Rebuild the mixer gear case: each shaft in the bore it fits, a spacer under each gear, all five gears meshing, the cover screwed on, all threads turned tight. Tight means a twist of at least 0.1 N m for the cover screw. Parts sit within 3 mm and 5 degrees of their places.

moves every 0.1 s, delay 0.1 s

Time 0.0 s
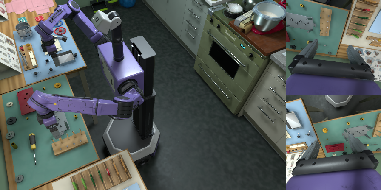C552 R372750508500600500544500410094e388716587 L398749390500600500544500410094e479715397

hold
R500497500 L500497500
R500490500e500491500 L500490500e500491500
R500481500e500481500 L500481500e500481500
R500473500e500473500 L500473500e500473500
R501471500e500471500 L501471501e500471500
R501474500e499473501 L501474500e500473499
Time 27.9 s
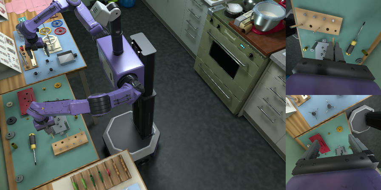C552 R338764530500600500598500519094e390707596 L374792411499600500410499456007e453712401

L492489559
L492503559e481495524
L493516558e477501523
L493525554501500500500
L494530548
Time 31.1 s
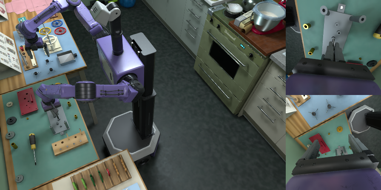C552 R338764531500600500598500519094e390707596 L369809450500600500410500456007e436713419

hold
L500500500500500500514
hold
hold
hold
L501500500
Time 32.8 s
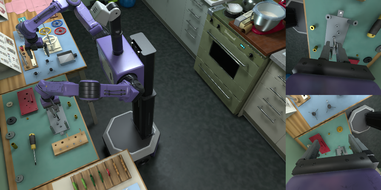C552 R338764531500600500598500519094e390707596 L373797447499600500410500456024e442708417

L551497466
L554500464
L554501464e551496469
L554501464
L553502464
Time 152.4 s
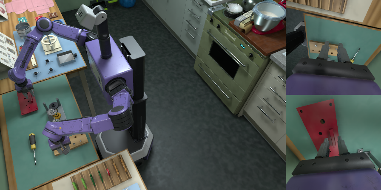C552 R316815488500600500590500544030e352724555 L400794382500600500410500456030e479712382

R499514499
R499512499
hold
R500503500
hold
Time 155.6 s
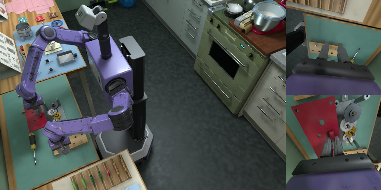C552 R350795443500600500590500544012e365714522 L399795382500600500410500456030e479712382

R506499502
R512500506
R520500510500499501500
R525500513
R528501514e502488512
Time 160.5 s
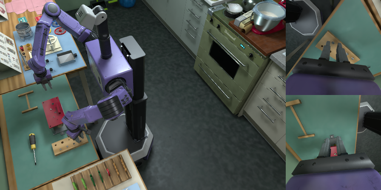C552 R350794492500600499590500545023e365706568 L411816410500600500447500415023e468703389

R464500561e509522553
R464499561e511524550
R464500560e513526546
R465500557e513526540
R471500547
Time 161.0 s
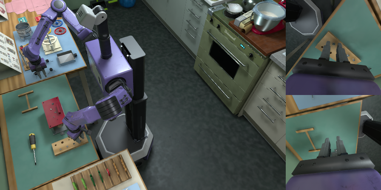C552 R336794517500600499589500545023e369715591 L411817410500600500448500415023e466703389

R479500535
R488500520
hold
R498500503
hold
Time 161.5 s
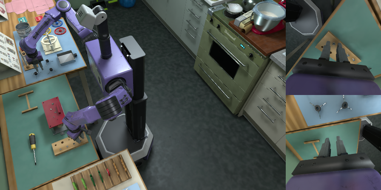C552 R327794531500600499589500545023e372722600 L411817410500600500447500415023e467703389

hold
hold
L500504500
L500508499
L500511499
L499511499
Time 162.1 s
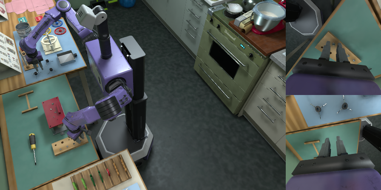C552 R327794531500600500590500545023e372722600 L411818410500600500447500415023e466703389

L499508500
hold
hold
hold
L500500500500500500477
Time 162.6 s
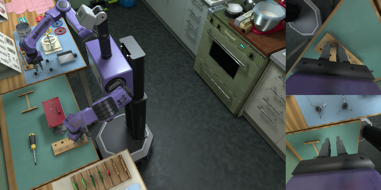C552 R327794531500600500590500545023e372722600 L410821410500600500448500415023e463704388

hold
hold
hold
L501498500
L501493500e508500499
L500486500e513497500
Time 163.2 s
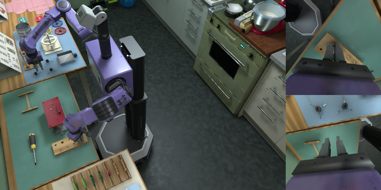C552 R327794531500600500590500545023e372722600 L410821410500600500448500415009e463704388

L496475503e516494503
L491466508500499500500e513489508
L480463518500497500500e500486513
L470464527500496500500e485485518
L462467534500495500500e472485521
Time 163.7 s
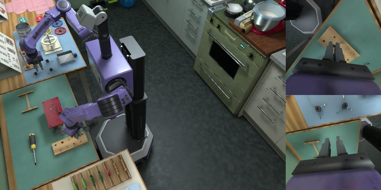C552 R327794531500600500590500545023e372722600 L407809413500600500449500414009e468701390

L457470538500495500500e467486524
L455473541501495500500e463489525
L454476542501495500500e461492527
L453481543501495501500e458496528
L452487544501495501500
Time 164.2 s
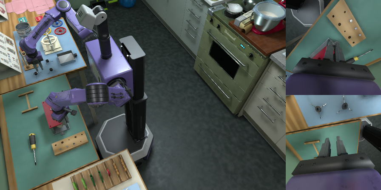C552 R327794531500600500590500545023e372722600 L389797429501600499455500411009e454695401

L451492545501495501500
L450496545501494501500
L449499545501494501500
L449502545500494501500
L449503545500495501500e457520536
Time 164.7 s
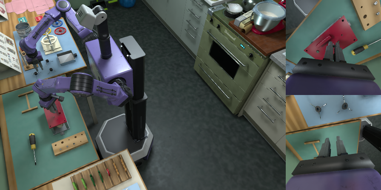C552 R327794531500600500590500545023e372722600 L369794448501600500463500407009e435696415

L450504544500495501500
L453507542501495501500
L458509537501495501500
L470511527
L481510516500498501500
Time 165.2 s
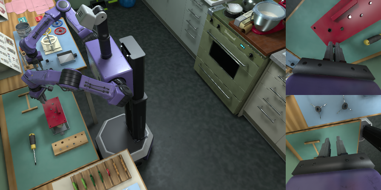C552 R327794531500600500590500545023e372722600 L348797466501600500470500405009e417708433

hold
L497504501
hold
hold
hold
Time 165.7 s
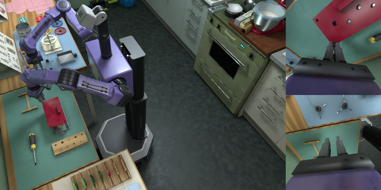C552 R327794531500600500590500545023e372722600 L346799468500600500470500405009e415710435

L500501499
L500503499
L500506499
L500508500
L500509500
L501508500
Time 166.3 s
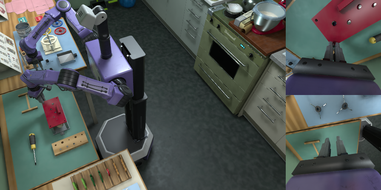C552 R327794531500600500590500545023e372722600 L346801468500600500470500404009e414710435

L501507500
L501506500
hold
hold
hold
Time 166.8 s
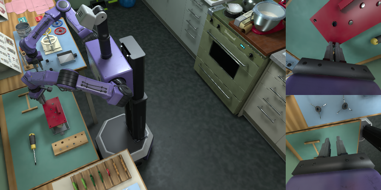C552 R327794531500600500590500545023e372722600 L346803468500600500470500404009e414711435

L500501500500500500514
hold
hold
hold
hold
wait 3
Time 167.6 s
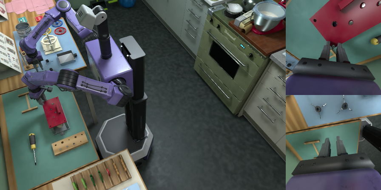C552 R327794531500600500590500545023e372722600 L346804468500600500470500404023e414711435

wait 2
L501494499
L501488498
L504480492
L509478484500499500500
L518482467500498500500e519482474
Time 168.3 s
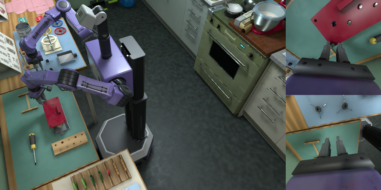C552 R327794531500600500590500545023e372722600 L346800467500600500470500404023e415710434

L526490453500497499500
L531497441500496499500
L533500437500496500500
L534501435500496500500
L535501436500496500500e536490460
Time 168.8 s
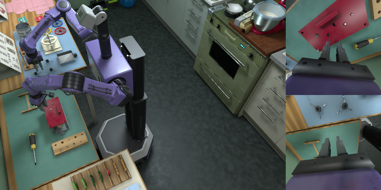C552 R327794531500600500590500545023e372722600 L356796449500600500474500403023e425702421

L535502436500496499500e536494461
L535503436500496499500e536497463
L534509437500496499500e534500466
L533516439499496499500e530504468
L531526442499496499500
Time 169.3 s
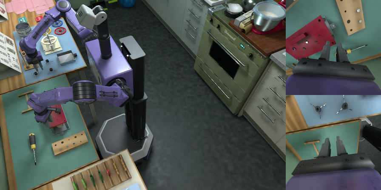C552 R327794531500600500590500545023e372722600 L370797422499600501480500402023e440699405

L529534445499497499500
L526540451500497499500
L522541459500497500500
L515534473
L508525485
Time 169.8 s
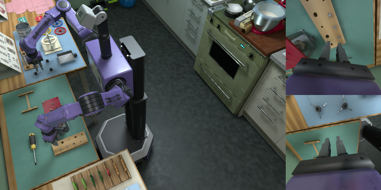C552 R327794531500600500590500545023e372722600 L381810400500600501485501401023e448704394

L503514495
hold
hold
hold
hold
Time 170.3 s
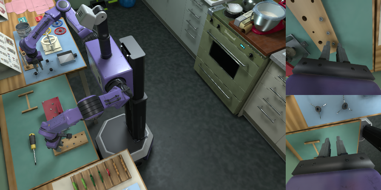C552 R327794531500600500590500545023e372722600 L384817396500600500486500401023e447707392

L500504500
L500507500
L500511500
L500510500
L500508500
hold
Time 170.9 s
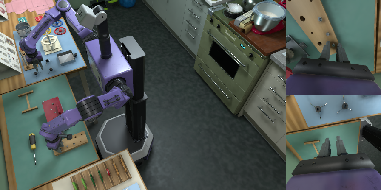C552 R327794531500600500590500545023e372722600 L384820396500600500485500401023e445708392

hold
hold
L500500500500500500476
hold
hold
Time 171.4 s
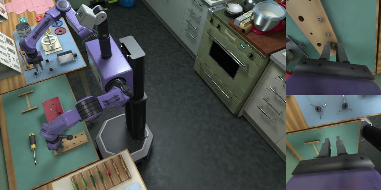C552 R327794531500600500590500545023e372722600 L384821396500600500485500401010e444708392

hold
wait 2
R501500496500497500497 L500494500e504499499
R502500492500494500500 L500487501e508496500
R505501484500487500500 L500476504500499500500e512490503
R507501479500482500500 L501468509500498500500e514485507
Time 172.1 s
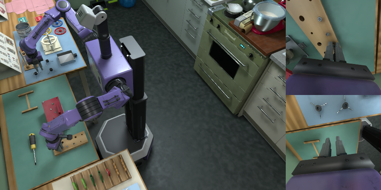C552 R327794530500600500588500547020e372721599 L383819396500600500486500401009e446708391

R508501475500478500500 L502465522500496500500e512479514
R508501474500476500500 L503467535500494499500e507477520
R509501473500476500500 L503470548500492499500e503475526
R509501472499475500500 L503472554500490499500e501476529
R509501472499476500500 L503474557500490500500
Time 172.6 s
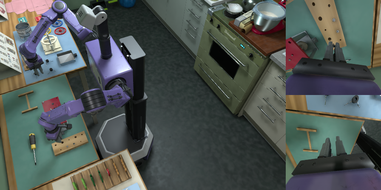C552 R330795520500600501570500571020e367719592 L384806406500600500492500400009e450700398

R509501472499475500500 L504477557500490500500
R509502472500476500500 L504483554501491500500
R508502472500476500500 L503491548501491500500
R508502472499476500500 L502499535
R508501472499476500500 L500505521501496500500
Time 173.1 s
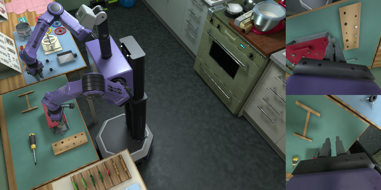C552 R334795507500600501538499593020e362717581 L386797431500600499507499400009e449690413

R509501472499475500500 L500505509
R509501472500475500500e490503481
R509501472500476500500 L501501501
R508501472499476500500
R508502473499476500500
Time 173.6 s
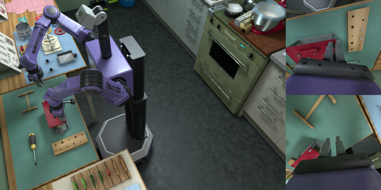C552 R338796496500600501506499600020e359718574 L386799434500600500509500400009e447690414

R509502473499476500500
R509502472500476500500
R509501472500476500500
R508501472500475500500
R509501472499475500500
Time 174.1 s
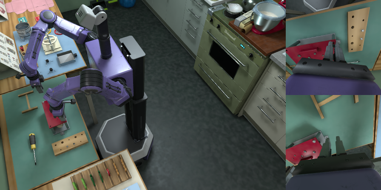C552 R341797485500600501472500596020e355719564 L386799435500600500509500400009e447690415

R509502472499475500500e493510478
R509502473499476500500
R508502473499477500500
R507503475500479500500
R506506481500484500500
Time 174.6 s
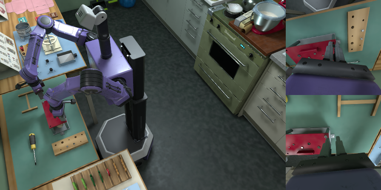C552 R344797473500600500440500580020e353722554 L386799435500600500509500400009e447690415

R504507488500489500500
R502505494
R501503498
hold
hold
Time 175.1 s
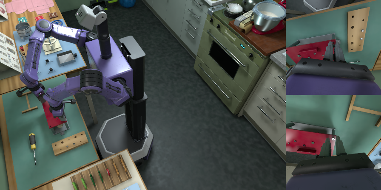C552 R346799468500600500428500569020e352724549 L386799435500600500509500400009e447690415

hold
L500501500
L500503500
L500506500
L500508500
L500509500
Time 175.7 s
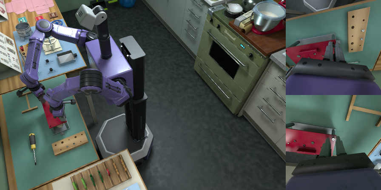C552 R346800468500600500428500569020e352724549 L386800435500600500509500400009e447690415

L500508500
L500507500
L500506500
hold
hold
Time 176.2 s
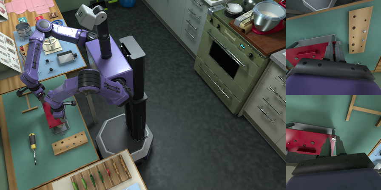C552 R346800468500600500428500569020e352724549 L386803435500600500509500400009e444691415

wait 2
R500501500
R500503500
R500506500
R500509499
R500509499
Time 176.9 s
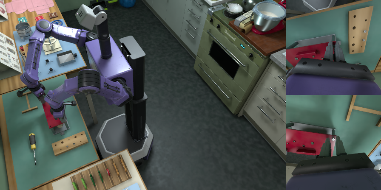C552 R346801468500600500428500569020e352724549 L386803435500600500509500400009e444691415

R500507499
hold
hold
hold
R500500500500500500480
hold
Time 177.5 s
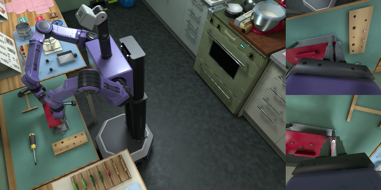C552 R346803468500600500428500569020e351725548 L386803435500600500509500400009e444691415

hold
hold
R500500500500503500500 L500501500500503500500e499503495
R500500500500521500500 L500501500500518500500
R500500500500543500500e505488497 L500501500500536500500
